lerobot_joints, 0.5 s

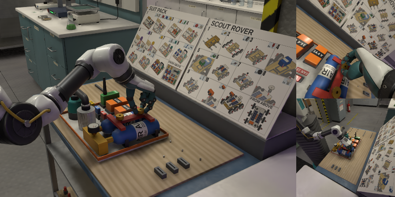R joints 21 17 87 -1 -75 29, 541 -394 77, 0 0 -100, 86 -51 0, 14, tips 15 31 124, 26 58 126, 5 62 125, -10 43 56, -22 42 51. Torso joints 445. Base. Camera -265 -833 535, 81 41 -42, 45 -89 0
{"j1.pos": 20.9, "j2.pos": 16.9, "j3.pos": 86.7, "j4.pos": -1.5, "j5.pos": -75.0, "j6.pos": 29.2, "grip.pos": 15, "thumb_x.pos": 14.5, "thumb_y.pos": 31.3, "thumb_z.pos": 123.8, "index_x.pos": 25.8, "index_y.pos": 58.3, "index_z.pos": 125.6, "middle_x.pos": 4.6, "middle_y.pos": 62.5, "middle_z.pos": 124.7, "ring_x.pos": -10.3, "ring_y.pos": 43.1, "ring_z.pos": 56.0, "little_x.pos": -22.0, "little_y.pos": 41.7, "little_z.pos": 50.8, "t1.pos": 444.6, "forward.pos": 0.0, "left.pos": 0.0, "turn_left.pos": 0.0}

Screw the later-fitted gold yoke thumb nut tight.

{"j1.pos": 22.8, "j2.pos": 13.6, "j3.pos": 83.8, "j4.pos": -11.2, "j5.pos": -78.4, "j6.pos": 41.0, "grip.pos": 0, "thumb_x.pos": 21.3, "thumb_y.pos": 61.1, "thumb_z.pos": 110.8, "index_x.pos": 21.1, "index_y.pos": 42.3, "index_z.pos": 119.0, "middle_x.pos": 4.9, "middle_y.pos": 44.6, "middle_z.pos": 115.6, "ring_x.pos": -10.6, "ring_y.pos": 42.5, "ring_z.pos": 55.8, "little_x.pos": -21.6, "little_y.pos": 41.7, "little_z.pos": 50.7, "t1.pos": 444.6, "forward.pos": -0.2, "left.pos": -0.1, "turn_left.pos": 0.0}
